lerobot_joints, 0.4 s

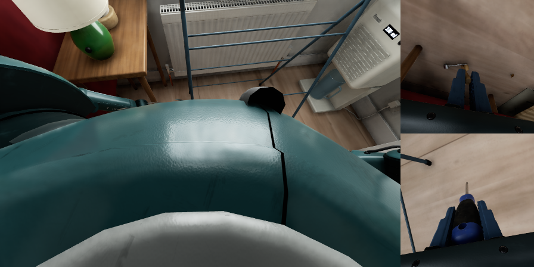R joints 54 38 -126 89 -158 61 -11, 342 -307 206, 30 -36 -88, -92 -36 -16, 32. L joints 38 60 -95 92 -125 63 -3, 246 391 233, -23 22 -95, -78 -62 4, 9. Torso joints 16. Base. Head 18 69. Camera 83 17 918, 34 11 -93, 31 -95 0
{"right_j1.pos": 53.7, "right_j2.pos": 38.0, "right_j3.pos": -125.9, "right_j4.pos": 89.0, "right_j5.pos": -158.2, "right_j6.pos": 61.4, "right_j7.pos": -10.9, "right_grip.pos": 30, "left_j1.pos": 37.7, "left_j2.pos": 60.1, "left_j3.pos": -95.0, "left_j4.pos": 92.4, "left_j5.pos": -125.5, "left_j6.pos": 62.6, "left_j7.pos": -3.2, "left_grip.pos": 8, "t1.pos": 16.4, "forward.pos": 0.0, "left.pos": 0.0, "turn_left.pos": 0.0, "pan.pos": 17.9, "tilt.pos": 68.8}

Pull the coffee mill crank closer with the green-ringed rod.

{"right_j1.pos": 53.7, "right_j2.pos": 38.0, "right_j3.pos": -125.9, "right_j4.pos": 89.0, "right_j5.pos": -158.2, "right_j6.pos": 61.5, "right_j7.pos": -10.9, "right_grip.pos": 0, "left_j1.pos": 36.4, "left_j2.pos": 65.5, "left_j3.pos": -92.5, "left_j4.pos": 96.3, "left_j5.pos": -120.6, "left_j6.pos": 57.5, "left_j7.pos": -0.4, "left_grip.pos": 0, "t1.pos": 16.4, "forward.pos": 0.0, "left.pos": -0.2, "turn_left.pos": 0.0, "pan.pos": 18.0, "tilt.pos": 68.8}
